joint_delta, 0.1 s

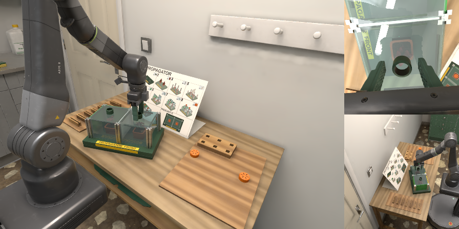R joints -9 24 104 0 52 -105, 450 -4 155, 0 0 -100, 92 40 0, 56. Torso joints 488. Base. Camera -89 -568 600, 71 50 -50, 60 -80 4

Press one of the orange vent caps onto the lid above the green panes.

R503483487500530497500 B500500500
